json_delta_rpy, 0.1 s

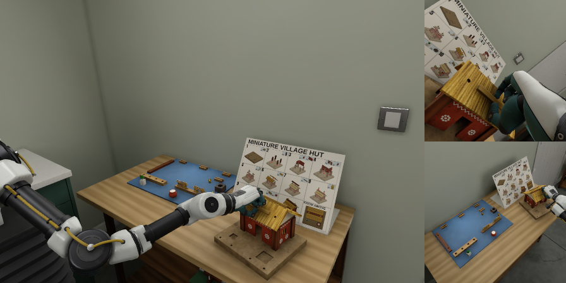R 572 -652 152, 53 -37 -76, 77 -15 61, 2, tips 17 34 106, 19 57 107, 7 44 65, -10 42 58, -21 41 52. Base. Camera -116 -1005 665, 74 58 -33, 60 -80 -5

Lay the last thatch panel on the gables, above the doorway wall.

{"arm": {"grip": 0.00, "little": {"little_x": -0.4, "little_y": -0.6, "little_z": 1.2}}}
